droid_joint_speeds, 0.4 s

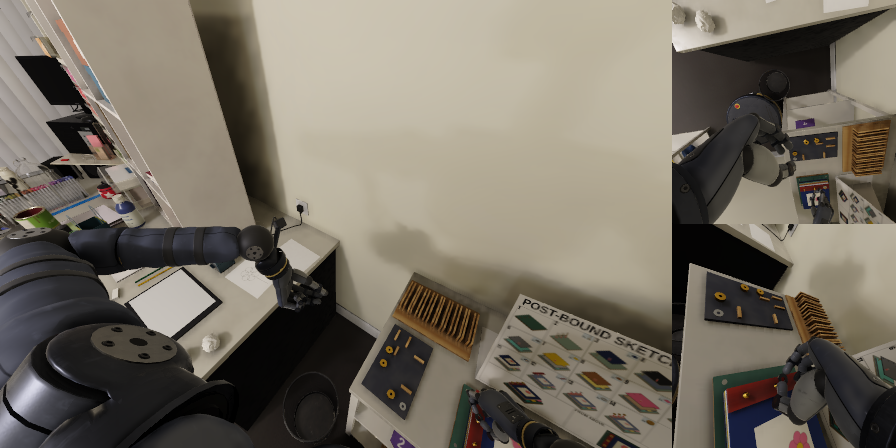R joints 2 47 -37 102 47 -38 -13, 410 -217 64, 1 0 -100, 73 69 1, 5, tips 18 32 107, 18 60 108, 6 44 67, -10 42 60, -22 40 54. L joints 29 83 -48 132 83 -58 156, 388 234 305, 33 -81 -49, 19 -45 87, 17, tips 15 -31 125, 24 -62 126, 6 -63 125, -10 -40 66, -21 -39 60. Torso joints 867. Base. Camera 125 40 809, 67 37 -64, 48 -88 0

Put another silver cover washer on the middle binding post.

[0.00, 0.03, 0.00, -0.02, 0.06, 0.03, -0.04, 0.98, 0.000, 0.000, 0.000, 0.000, 0.000, 0.000, 0.000, 0.000, 0.000, 0.000, 0.000, 0.000, 0.000, 0.000, 0.000, 0.00, -0.01, 0.00, 0.00, -0.01, -0.01, 0.01, 0.83, 0.000, 0.000, 0.000, 0.000, 0.000, 0.000, 0.000, 0.000, 0.000, 0.000, 0.000, 0.000, 0.000, 0.000, 0.000, 0.000, 0.000, 0.000, 0.000]
